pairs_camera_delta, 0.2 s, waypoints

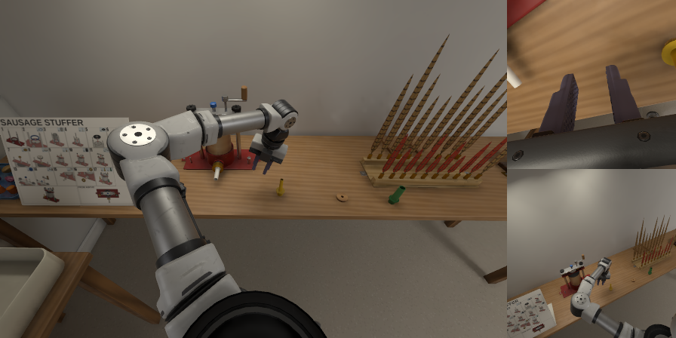R 23 -2 725, -26 65 71, 93 38 -1, 30. Base. Camera 608, 0 -71 -70

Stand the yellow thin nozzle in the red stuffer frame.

position x=+42 y=-1 z=-16 rotation rx=-13.8 ry=+1.6 rz=-4.5 | base forward=+0 left=+0 turn_left=+0.0
